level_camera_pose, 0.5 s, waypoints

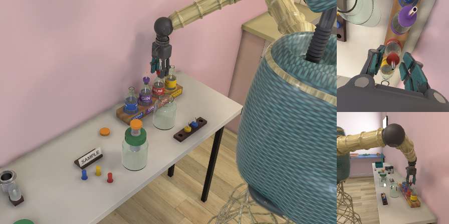R 45 1013 1543, 0 100 -1, -74 0 68, 49. Base. Camera 1197, 5 63 77, 100 -8 0
R511753636500600499426500568049 B500500500

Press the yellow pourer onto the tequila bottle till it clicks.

R516735629500600499426501568049
